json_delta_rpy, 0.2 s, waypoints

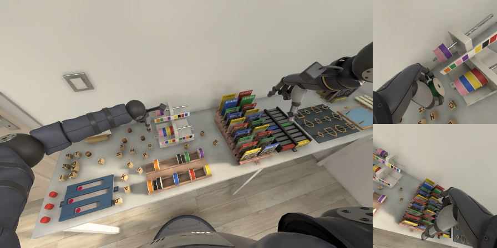R 411 -348 1208, 0 0 -100, 100 0 0, 72, tips 15 -12 123, 16 105 124, 6 43 74, -10 40 67, -21 39 59. L 605 129 946, -8 -1 -100, -99 -15 8, 30, tips 15 -15 124, 16 -77 125, 6 -45 63, -10 -42 56, -22 -41 51. Base. Camera 126 -10 1506, 64 -8 -77, -13 -99 0

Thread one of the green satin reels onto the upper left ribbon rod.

{"right": {"position": {"x": 0.1, "y": -0.3, "z": 0.0}, "thumb": {"thumb_x": -0.2, "thumb_y": 0.3, "thumb_z": 0.1}, "index": {"index_x": 0.1, "index_y": 0.2, "index_z": 0.4}, "middle": {"middle_x": 0.0, "middle_y": 0.0, "middle_z": -0.1}, "ring": {"ring_x": 0.0, "ring_y": 0.1, "ring_z": -0.1}, "little": {"little_x": 0.2, "little_y": 0.0, "little_z": -0.1}}, "left": {"position": {"x": 46.0, "y": 5.0, "z": 11.9}, "rotation": {"roll": 0.1, "pitch": 0.5, "yaw": 0.0}, "grip": 0.16, "thumb": {"thumb_x": 0.6, "thumb_y": -18.5, "thumb_z": -2.9}, "index": {"index_x": 1.6, "index_y": 17.8, "index_z": -3.1}, "middle": {"middle_x": 0.0, "middle_y": 0.0, "middle_z": -0.1}, "ring": {"ring_x": 0.1, "ring_y": -1.6, "ring_z": -0.7}, "little": {"little_x": 0.2, "little_y": -0.7, "little_z": -0.7}}}
